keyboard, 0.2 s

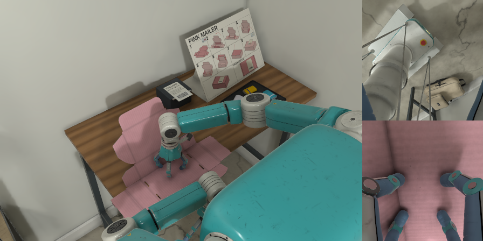R -44 1026 807, 0 100 -1, -12 -1 -99, 62, tips 0 -38 123, 38 0 123, 0 37 123, -38 0 123. L 87 1056 586, 0 100 -1, -64 1 77, 126, tips 0 102 102, 104 0 100, 0 -104 100, -104 0 100. Base. Camera 1841, 0 70 72, 100 1 0

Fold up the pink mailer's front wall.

R> z4 thumb 0 1 0 middle 0 1 0 L> a2 r16 w3 thumb 0 1 -1
